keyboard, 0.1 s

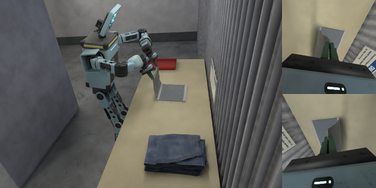R 12 899 1644, 44 89 -8, -88 45 15, 3. L 66 899 1897, 45 89 -8, 87 -45 -19, 4. Base. Camera 1127, -6 54 84, 99 10 0

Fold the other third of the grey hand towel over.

R> a10 f9 w2 i1 j1 L> a10 f8 w2 j1 x1
